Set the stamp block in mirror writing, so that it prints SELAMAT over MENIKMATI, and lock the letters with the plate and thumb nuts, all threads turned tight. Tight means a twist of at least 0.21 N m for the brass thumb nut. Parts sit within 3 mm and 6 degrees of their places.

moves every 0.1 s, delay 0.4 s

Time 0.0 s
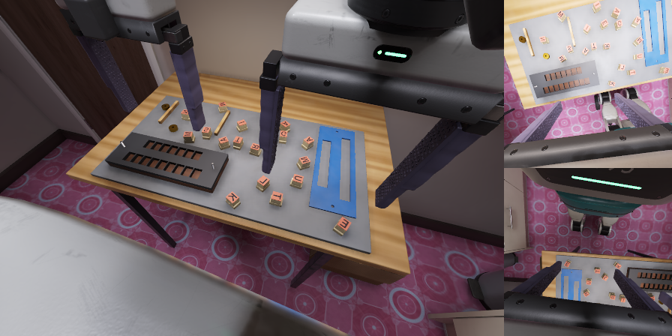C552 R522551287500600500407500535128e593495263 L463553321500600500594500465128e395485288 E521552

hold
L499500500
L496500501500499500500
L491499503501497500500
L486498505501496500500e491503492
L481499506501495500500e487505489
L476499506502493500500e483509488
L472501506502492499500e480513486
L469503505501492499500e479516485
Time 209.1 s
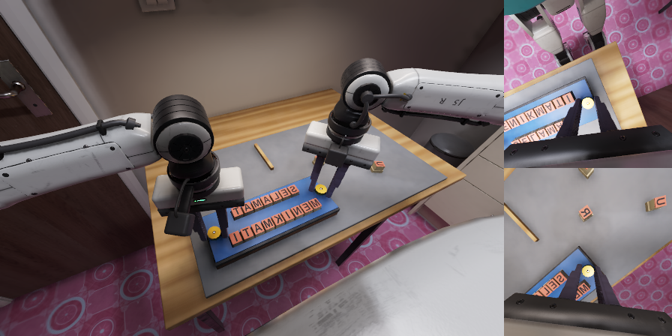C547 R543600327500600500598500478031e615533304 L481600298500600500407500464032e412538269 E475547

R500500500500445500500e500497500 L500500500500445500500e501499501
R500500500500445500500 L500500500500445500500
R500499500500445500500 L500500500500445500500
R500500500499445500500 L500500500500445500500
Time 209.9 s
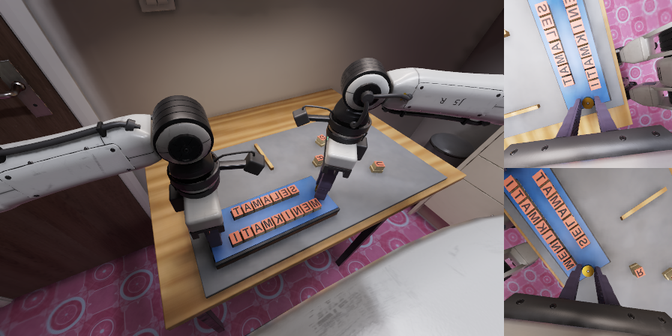C547 R543600326500600500520500598031e615533304 L481600298500600500537500407032e412538269 E475547

R500500500500446500500e500498500 L500500500500445500500
R500500500500445500500 L500500500500445500500
R500501500500445500500 L500500500500445500500
R500501500500445500500 L500500500500445499500e500502500
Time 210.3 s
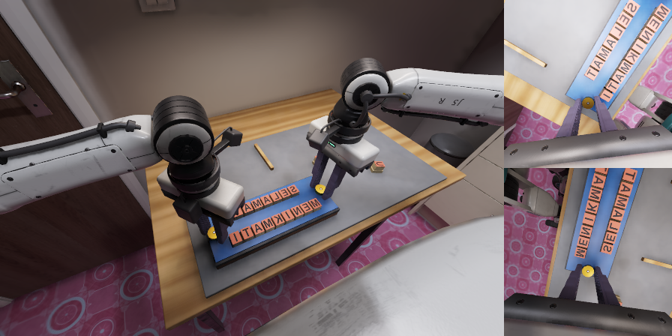C547 R543600327500600500440500580031e615533304 L481600298500600500594500466032e412539269 E475547

R500500500500445500500e500498500 L500500500500445499500e499499500
R500499500500445500500 L500500500500445500500
R500499501500445500500 L500500500500445500500
R501500500500449500469 L500500500500449500468
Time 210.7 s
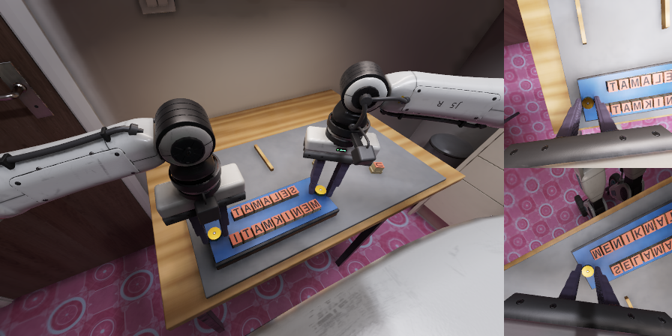C547 R543601327500600500400500498031e615534304 L481601298500600500582500557032e412541269 E475547

R500500500500469500500 L500500500500469500500
R500500500500489500500 L500500500500490500500
hold
hold
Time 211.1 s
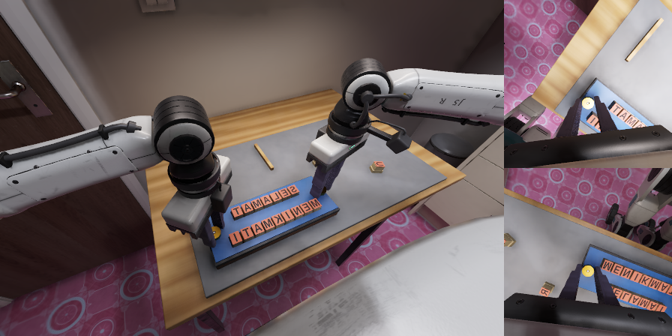C547 R543600327500600500434500425031e615533304 L481600298500600500514500599032e412542269 E475547

hold
hold
hold
R500500500500524500500 L500500500500523500500
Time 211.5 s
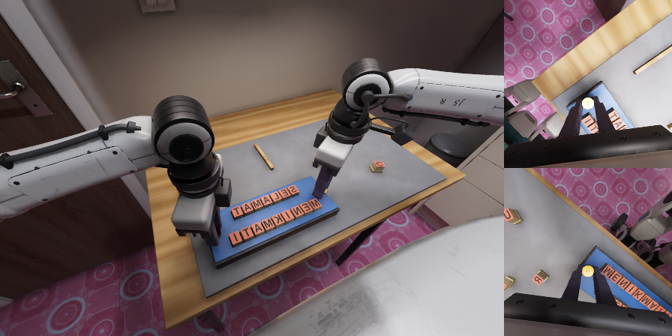C547 R543600327500600500441500419025e615533304 L481600298500600500505500600027e412542269 E475547

R500500500500547499500 L500500500500547500500
R500500500500554500500 L500500500500554500500
R500500500500555500500e500497500 L500500500500554500500e498493500
R500500500500555500500 L500500500500555500500
R500500500500555500500 L500500500500555500500
R500500500500555500500 L500500500500555500500
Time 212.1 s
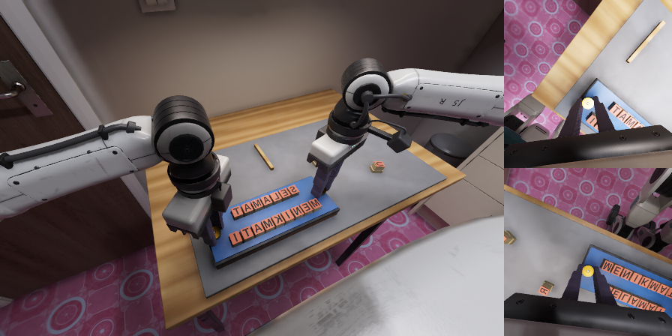C547 R543600327500600500412500453025e615534304 L481600298500600500549500587027e412542269 E475547

R500500500500555500500 L500500500500555500500
R500500500500555500500 L500500500500555500500
R500500500500555500500 L500500500500555500500
R500500500500555500500e499498500 L500500500500555500500
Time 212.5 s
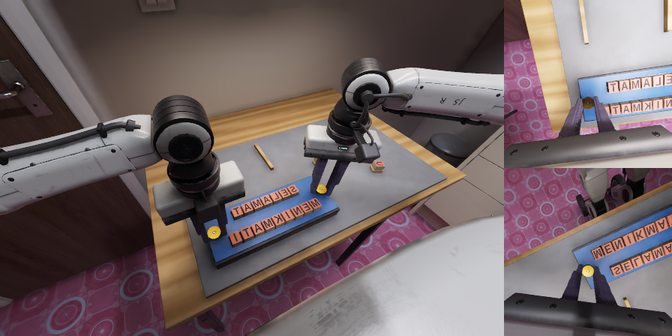C547 R543600327500600500407500535025e615533304 L481600298500600500598500522027e412540269 E475547

R500500500500555500500 L500500500500555500500
R500500500500555500500 L500500500500555500500
R500500500500555500500 L500500500500555500500
R500500500500555500500 L500500500500555500500
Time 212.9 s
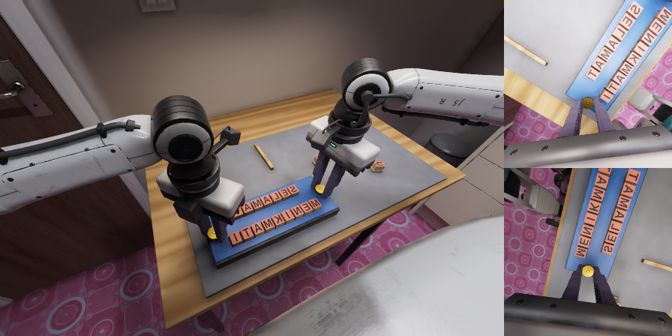C547 R543600327500600500465500594025e615533304 L481600298500600500581500441027e412539269 E475547

R500500500500555500500e500497500 L500500500500555500500e500496501
R500500500500555500500 L500500500500555500500
R500500500500555500500 L500500500500555500500
R500500500500555500500 L500500500500555500500
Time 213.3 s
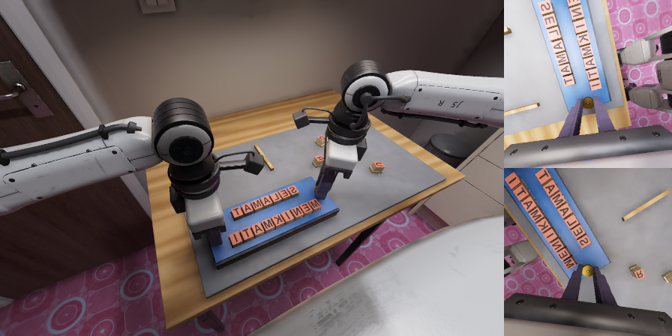C547 R543601327500600500546500589025e615534304 L481601298500600500510500400027e412540269 E475547

R500500500500555500500 L500500500500555500500
R500500500500555500500 L500500500500555500500e500497500
R500500500500555500500 L500500500500555500500
R500500500500555500500 L500500500500555500500
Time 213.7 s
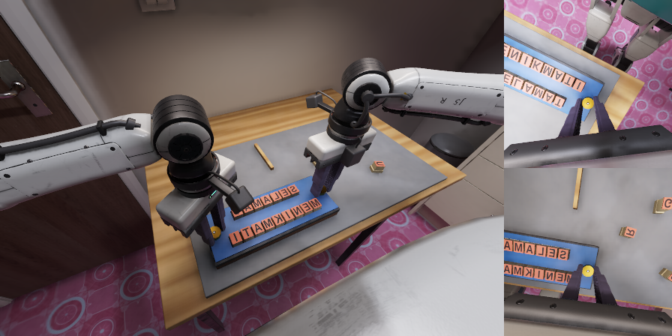C547 R543600327500600500597500524025e615533304 L481600298500600500432500427027e412538269 E475547

R500500500500555500500 L500500500500555500500
R500500500500555500500 L500500500500555500500
R500500500500551500500e499497500 L500500500500551500500e499497500
R500500500500532500500 L500500500500532500500
